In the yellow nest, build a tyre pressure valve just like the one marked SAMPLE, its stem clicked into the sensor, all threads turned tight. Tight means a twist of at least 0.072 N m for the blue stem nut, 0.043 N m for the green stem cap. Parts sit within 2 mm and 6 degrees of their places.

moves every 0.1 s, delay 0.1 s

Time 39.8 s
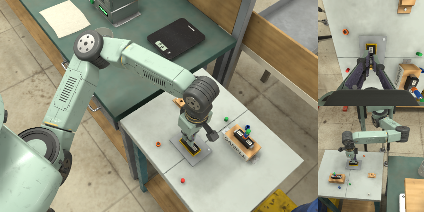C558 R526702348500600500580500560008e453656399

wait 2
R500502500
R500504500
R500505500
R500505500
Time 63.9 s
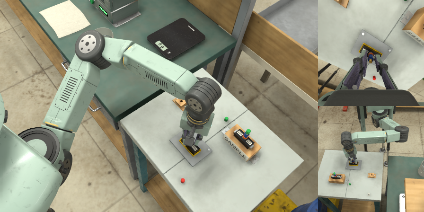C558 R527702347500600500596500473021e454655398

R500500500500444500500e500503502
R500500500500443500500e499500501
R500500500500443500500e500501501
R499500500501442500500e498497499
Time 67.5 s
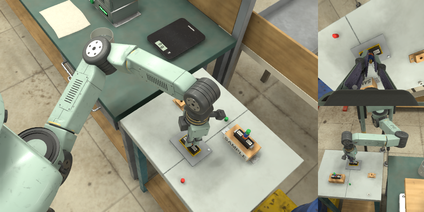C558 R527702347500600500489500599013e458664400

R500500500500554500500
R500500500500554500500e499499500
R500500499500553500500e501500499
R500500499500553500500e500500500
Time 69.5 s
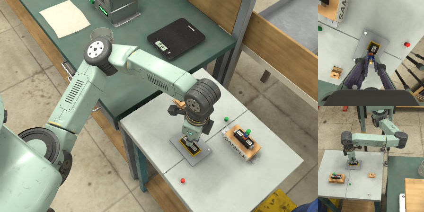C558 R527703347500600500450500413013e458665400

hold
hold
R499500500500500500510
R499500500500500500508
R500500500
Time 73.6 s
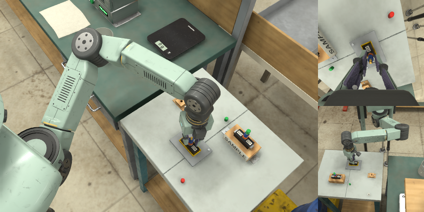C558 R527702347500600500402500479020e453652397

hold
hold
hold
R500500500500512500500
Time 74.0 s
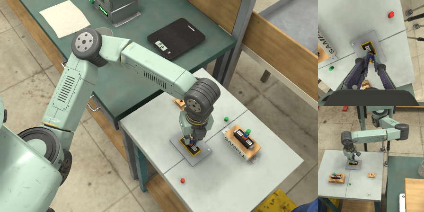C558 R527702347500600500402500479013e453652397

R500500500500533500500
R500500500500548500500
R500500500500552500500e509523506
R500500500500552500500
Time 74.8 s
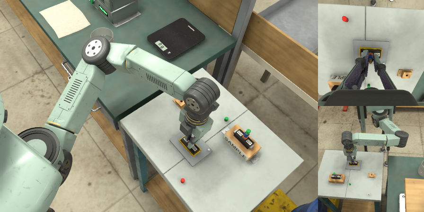C558 R527702347500600500444500583013e457664400

R500500500500553500500e500500500
R500500499500552500500e501501500
R500500499500553500500e500500500
R500500499500554501500
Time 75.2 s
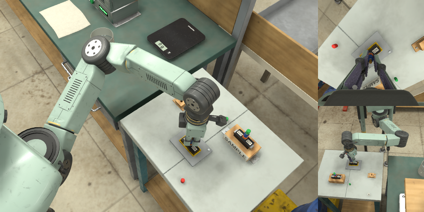C558 R527702347501600500517500599013e457664400

R500500500500553501500e500500500
R500501500500554501500
R500500499499553500500e499498500
R500500499499554500500e500500500
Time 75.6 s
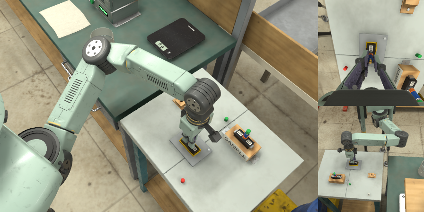C558 R527703347500600500582499558013e458664400

R500500499500553500500e498495499
R499501499500554501500e500500500
R499501500500552501500e501502500
R499501500500554501500e501501500
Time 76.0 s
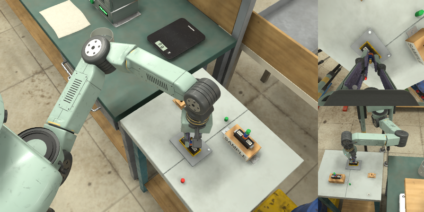C558 R527703347500600500599500483013e457663400

R499500500500553500500e501504501
R499501500500554500500e500499500
R500501500500554501500
R500501500500553501500e501499499
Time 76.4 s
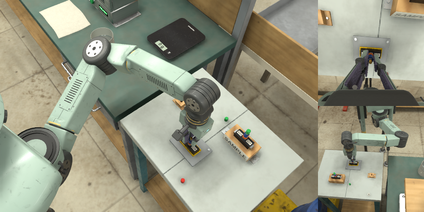C558 R527703346500600500558500419013e458664400

R500501500500553500500e499499500
R499500500500554500500
R500500500500554500500
R500500500500541500500
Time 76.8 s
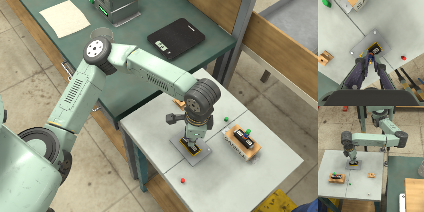C558 R527703347500600500484500401013e458665400

R500500500500520500500
R500500500500506500500
hold
hold
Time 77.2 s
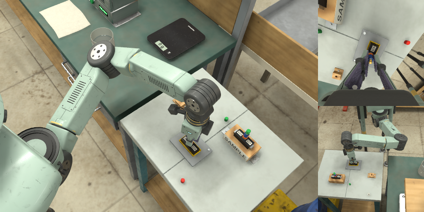C558 R527703347500600500449500414013e460669401

R500500500500500500510
R500500500500500500508
hold
hold
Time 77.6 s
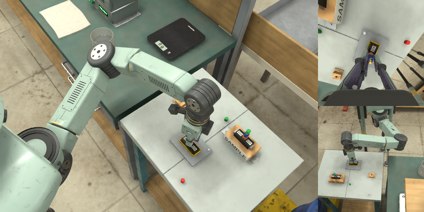C558 R527703347500600500448500414021e460669401

R500500500500487500500
R500500499500465500500
R500500500500450500500
R500500500500444500500e490479497
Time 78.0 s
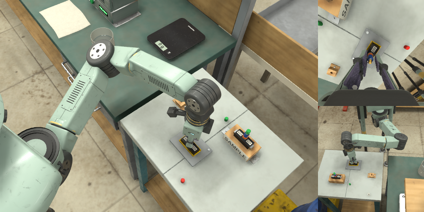C558 R527703346499600500479500402021e459665400

R500500501500443500500
R500500500500443499500
R501500500500444499500
R500500500500442500500e494489498
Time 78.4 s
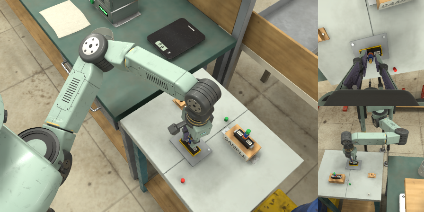C558 R527703346500600500557500418021e455656398

R500500501499442500500e497495499
R500500500499443500500e500502501
R500499500500444500500e499499500
R500500500500442500500e500501500
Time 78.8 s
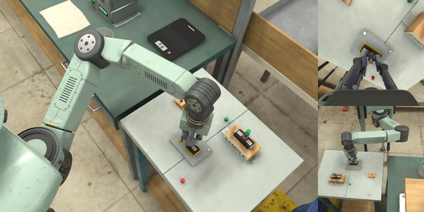C558 R527703347500600499597500477021e454655398

R500500501501443500500e500502501
R500500500500442500500e501502501
R500500500500443500500e499499500
R500500500500444500500e499499500
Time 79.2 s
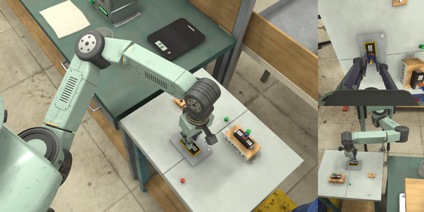C558 R527703347500600500575500566021e454655398

R500500500500442500500e501503501
R500500500500443500500e500499500
R500500500501444500500e500501500
R499500500501443500500e499497499
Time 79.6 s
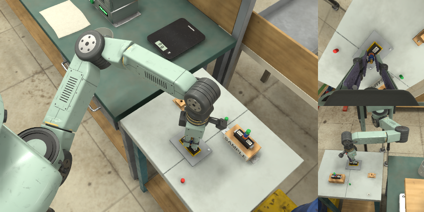C558 R527703347500600500512500599021e454656398

R500500500500442500500e500500500
R500500500500443500500e499498500
R500500499500443500500e501504501
R500500500500443500500e499498499
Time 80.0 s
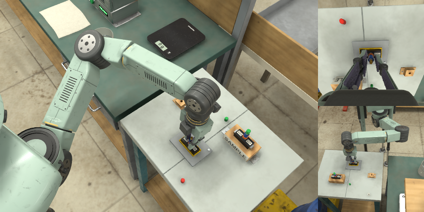C558 R527703347500600500435500576021e454655398

R500500500500442500500e500501500
R500499500500443500500e499497499
R500500499500454500500e500499500
R500500500500477500500
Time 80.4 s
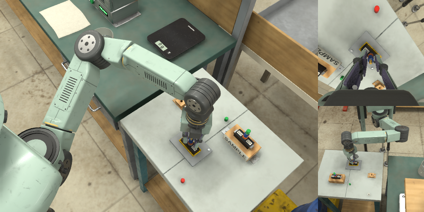C558 R527703347500600500400500503021e454655398

hold
hold
R500500500500500500487
hold
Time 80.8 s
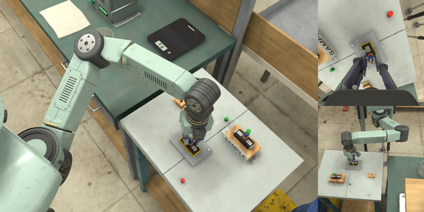C558 R527703347500600500402500482021e454655398

hold
hold
hold
hold
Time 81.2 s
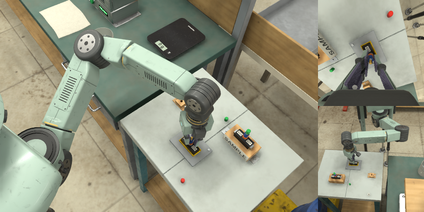C558 R527703347500600500402500482014e454655398

R500500500500512500500
R500500500500533500500
R500500500500547500500
R500500500500552500500e509522505
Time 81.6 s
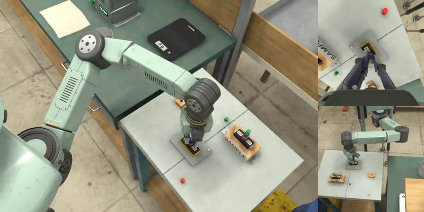C558 R527703347500600500401500513013e455659399

R500500500500553500500
R500501501500553500500e503508502
R500500500500553500500
R500500500500553500500e500500500
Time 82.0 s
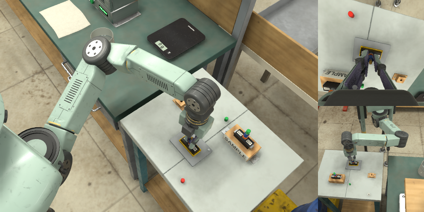C558 R527703347500600500431500572013e457664400

R501501500500554500500e499497499
R501500500500553499500e498498500
R501500500500553499500e499499500
R501500500500554500500
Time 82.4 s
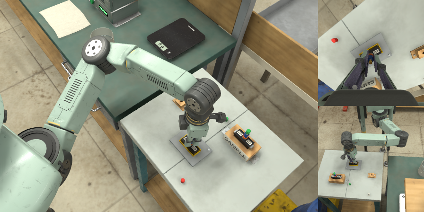C558 R527703347500600500501500600013e457664400

R500500499500553500500e500500500
R500501499500554500500
R500501499500553500500e499497499
R500501499500554501500e501499499
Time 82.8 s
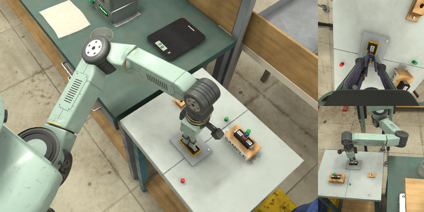C558 R527703347501600500577499563013e458664400

R500500499500554501500e500499500
R500500499500553500500e500500500
R500500500500552500500e501504501
R500500500500552501500e500499500
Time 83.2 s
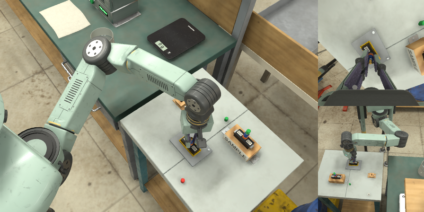C558 R527703347500600500600500499013e458664400

R500501500500553501500e500500500
R499500500500553500500e498496499
R499500500500553500500e500502501
R499500500500553500500e499498500
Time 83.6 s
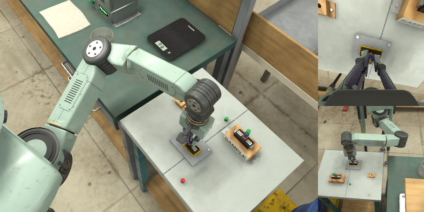C558 R527703347500600500564500424013e458664400

R500501499500554501500e501500500
R500500500500552501500
R500500500500553500500e501504501
R500501500499553500500e498501501
